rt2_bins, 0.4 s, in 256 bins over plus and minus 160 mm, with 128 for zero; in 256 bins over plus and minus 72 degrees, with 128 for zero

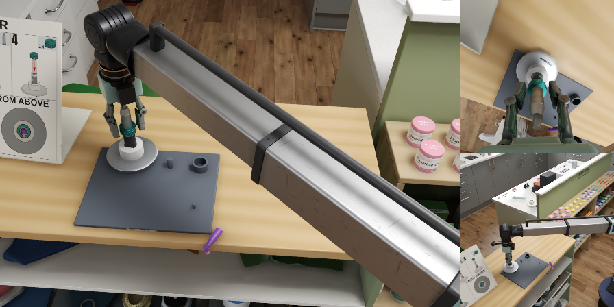R 790 -636 99, 0 0 -100, -85 -52 0, 43. Camera 537 109 762, 4 -72 -70, -100 -7 2

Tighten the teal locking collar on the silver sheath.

0 128 128 128 128 128 131 180
